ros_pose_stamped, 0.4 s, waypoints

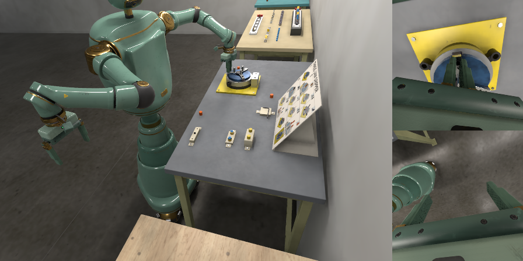R 162 -579 274, 0 0 -100, 0 -100 0, 110. L 341 460 103, -1 1 -100, 24 97 1, 9. Base. Camera 855 -909 805, -40 67 -63, 89 44 -10
right_pose: {position: {x: 0.1621, y: -0.5790, z: 0.2742}, orientation: {x: 1.000, y: 0.000, z: 0.000, w: 0.000}}
right_gripper: {position: 0.1100}
left_pose: {position: {x: 0.3409, y: 0.4596, z: 0.1029}, orientation: {x: -0.121, y: -0.993, z: -0.003, w: 0.003}}
left_gripper: {position: 0.0086}
base: {forward: 0.0000, left: 0.0000, turn_left: 0.000}

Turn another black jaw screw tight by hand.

right_pose: {position: {x: 0.1620, y: -0.5793, z: 0.2741}, orientation: {x: 1.000, y: 0.000, z: 0.000, w: 0.000}}
left_pose: {position: {x: 0.3405, y: 0.4597, z: 0.1035}, orientation: {x: 0.160, y: -0.987, z: 0.001, w: 0.003}}
left_gripper: {position: 0.0236}
base: {forward: 0.0000, left: 0.0001, turn_left: 0.000}
